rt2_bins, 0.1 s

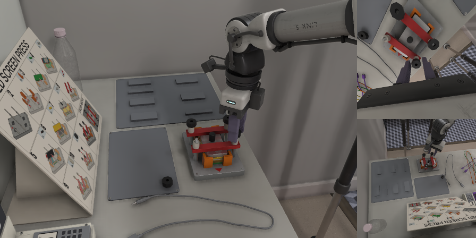R 548 119 834, 0 0 -100, -40 -92 0, 30. Base. Camera 619 706 1268, 8 -82 -57, -100 -10 0

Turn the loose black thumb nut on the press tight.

0 128 128 128 128 128 169 186 128 128 128
